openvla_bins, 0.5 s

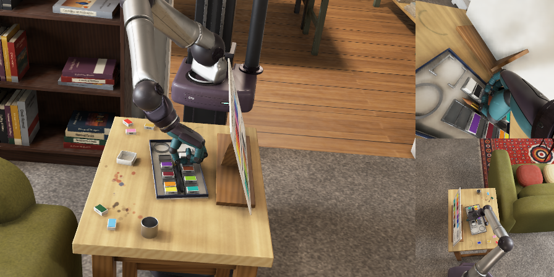R -52 78 1422, -4 94 34, 98 -2 19, 0, tips 18 36 102, 19 57 103, 7 43 69, -10 40 61, -21 39 55. Base. Camera 818, 9 -85 -52

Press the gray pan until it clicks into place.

128 109 121 128 128 128 17 128 123 131 127 136 130 128 127 131 128 128 133 128 128 131 128 128 128
